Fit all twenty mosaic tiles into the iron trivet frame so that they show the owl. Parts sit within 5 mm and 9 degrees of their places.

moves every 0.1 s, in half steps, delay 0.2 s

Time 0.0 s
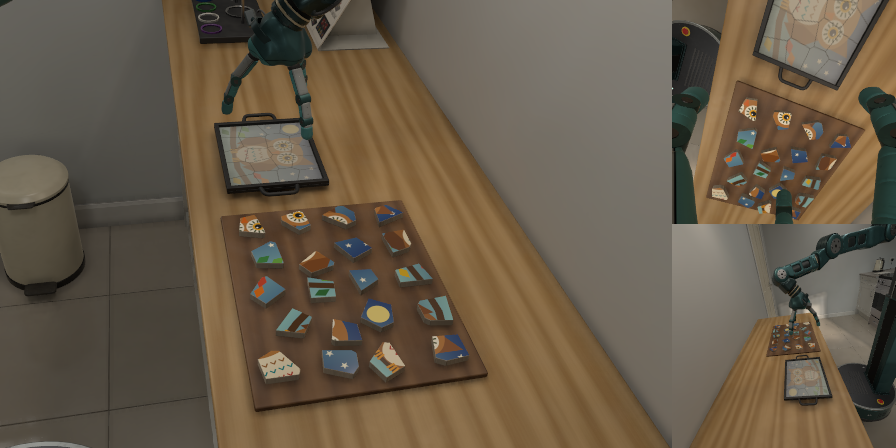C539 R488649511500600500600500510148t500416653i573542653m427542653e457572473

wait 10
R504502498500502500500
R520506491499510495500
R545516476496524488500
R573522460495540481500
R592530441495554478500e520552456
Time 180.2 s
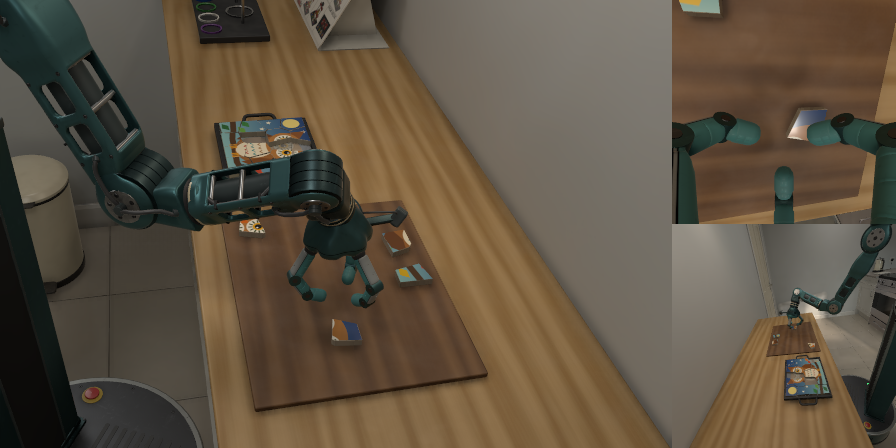C539 R518689437507599492461495408047t500468637i527516636m473516636e448646444

R503518490
R500514500500502500500
R499510502
R500504500
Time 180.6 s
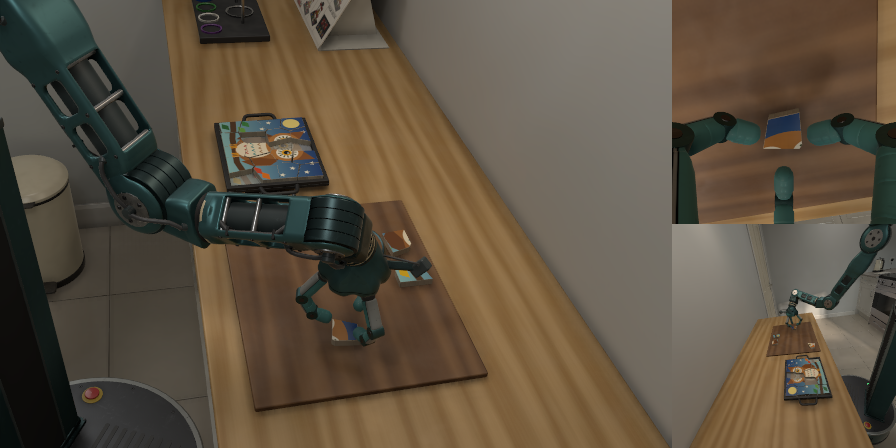C539 R520692432500600500449500414047t500468637i527516636m473516636e450644441

hold
hold
hold
R500510500
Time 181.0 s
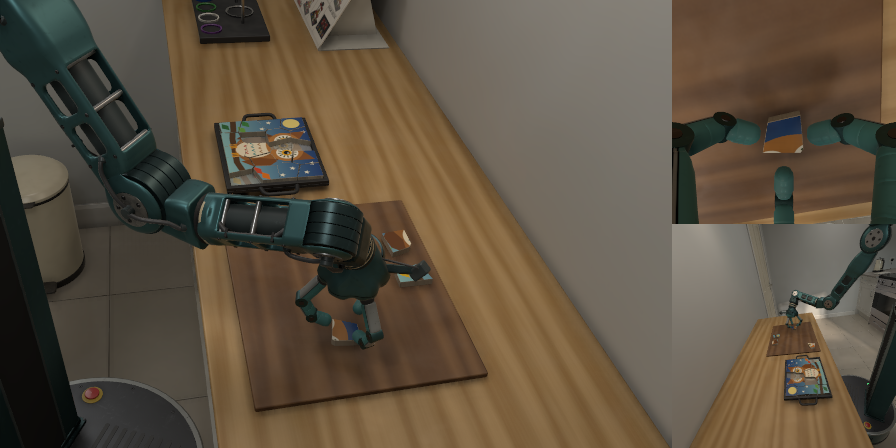C539 R520693431500600500448500414047t500468637i527516636m473516636e450644441

R500520500t500502500i499499500m502499500
R498522499t500502499i497498499m503498499
R500518500t500501500i498499500m502499500
R500512500t500506500i496498500m504498500
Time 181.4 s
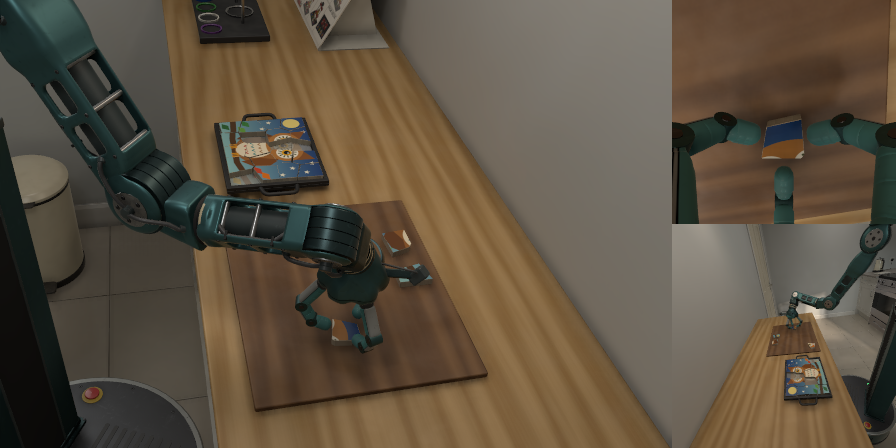C539 R520696432500600500448500414045t500469637i527515636m473515636e450645442

R500506500i496498500m504498500
R500502500t500505500i496498500m504498500
Rt500499500i499500500m501500500
Rt500503497i495497497m505497497
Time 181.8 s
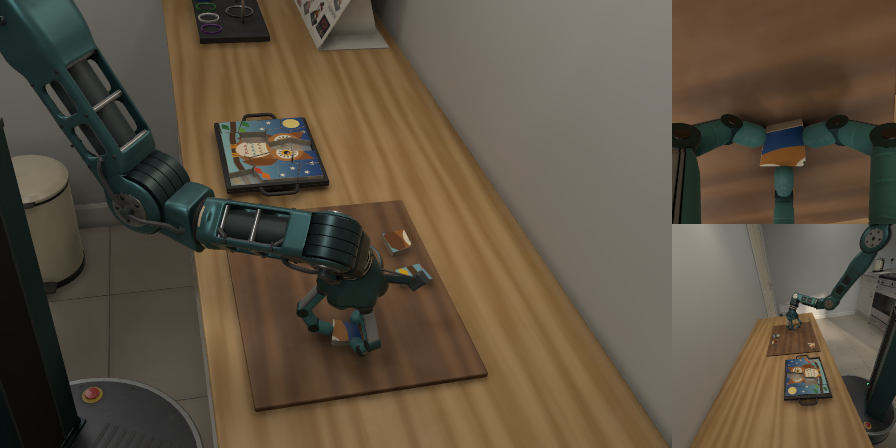C539 R519698432500600500448500414038t500473637i524514637m477514637e450645442

Rt500506496i491495495m509495495
Rt500508495i488493493m511494493
Rm510494494
R500496500
R500486500
R499470506i489493493
R499456518t500509495m507496497
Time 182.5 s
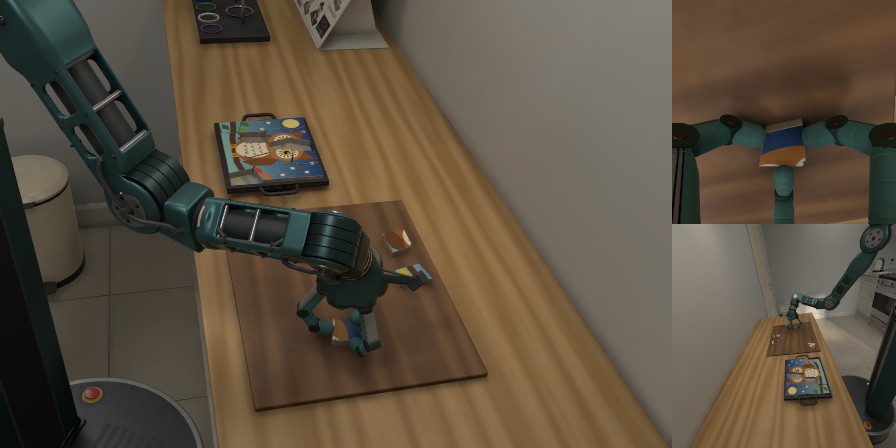C539 R519698432500600500448500414036t500472637i523513636m479512635e450645442

R494458545t500507496i492494495m502499500
R486474581t500508496i491494494
R481486608t500507496i492494495m501499500
R480490621500498500500i492494494
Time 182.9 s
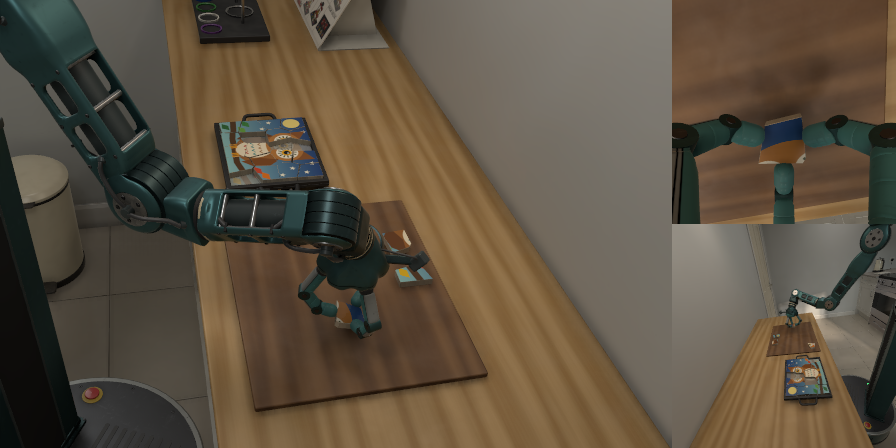C539 R518690438500600500448500414035t500472637i523514637m481511635e448647446

R480490626i492493494
R480492626500496500500i492493494
R480492626i492493494
R480494626502496501500i492493494
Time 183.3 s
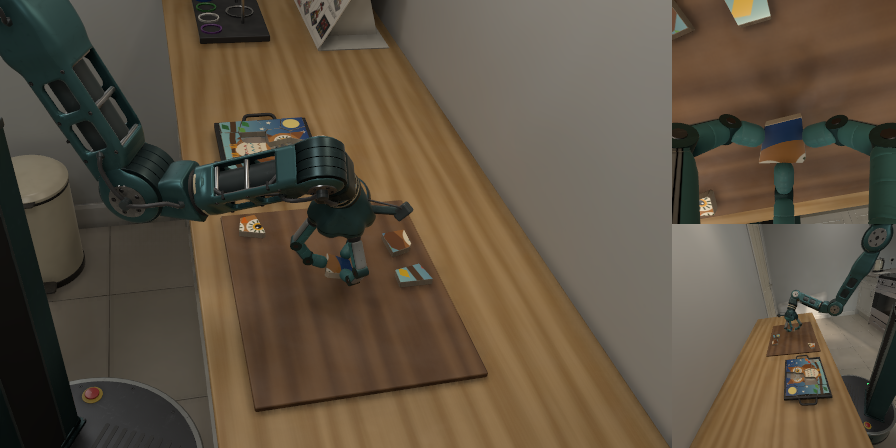C539 R514688464500600499449500414035t500472637i524514636m481511635e442651456

R480496626503496499500i492493495
R480498626503496499500i492492495
R479500627500496500500i492492494m501499500
R480500626t500508496i492492494m501499500
